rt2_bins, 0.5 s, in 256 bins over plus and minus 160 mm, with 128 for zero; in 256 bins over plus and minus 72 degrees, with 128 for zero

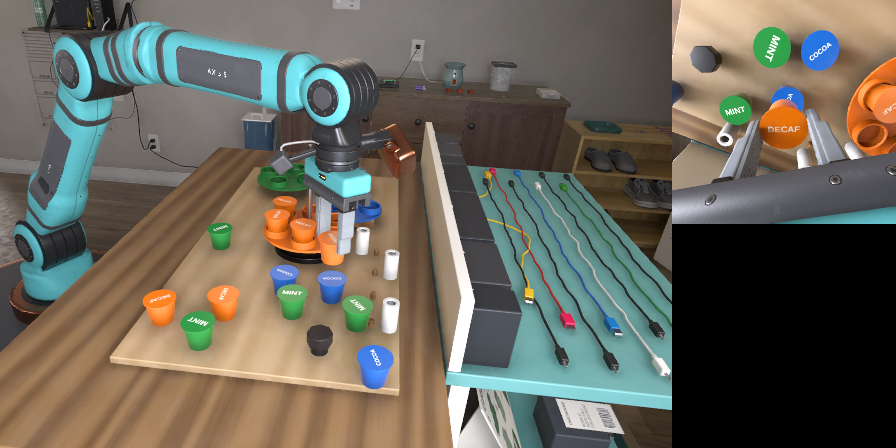R 820 -473 130, -1 0 -100, -56 83 0, 46. Camera 820 -1137 492, 0 89 -45, 100 2 4

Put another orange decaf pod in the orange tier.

0 131 202 129 129 128 105 153
